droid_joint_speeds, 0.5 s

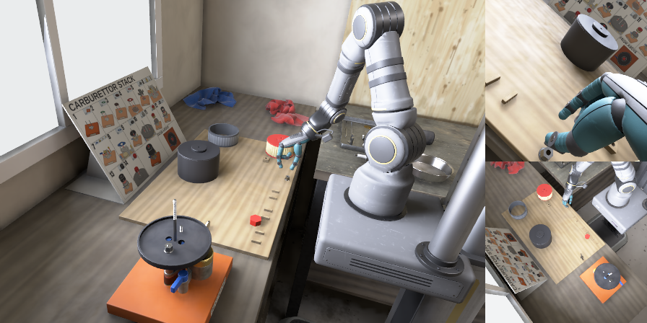R joints 33 22 -26 135 76 49 -128, 306 -179 891, -2 18 -98, 99 15 1, 11, tips 12 23 105, 12 56 105, 6 36 62. Torso joints 585. Base. Camera 209 779 1430, 21 -84 -49, -95 -29 9

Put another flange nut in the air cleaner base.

[0.04, 0.08, 0.01, -0.04, 0.03, 0.03, -0.06, 0.86, 0.000, 0.000, 0.000, 0.000, 0.000, 0.000, 0.000, 0.000, 0.000, 0.000, 0.000, 0.000, 0.000]
